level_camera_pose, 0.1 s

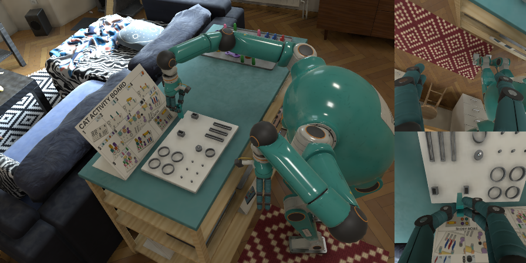R -218 952 1057, 1 100 0, -49 0 -87, 6, tips 0 -12 145, 12 11 146, -12 11 146. L 76 916 613, 0 100 0, 14 0 99, 126, tips 0 75 145, 12 -74 147, -12 -74 147. Base. Camera 1923, -11 72 69, 99 14 0
R446738514501600500451500413006t500500500i500500500m500500500 L519729403500600500514500599126t500500500i500500500m500500500 B500500500

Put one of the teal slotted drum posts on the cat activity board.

R442746511500600499449499414000t500515493i500488495m500488495
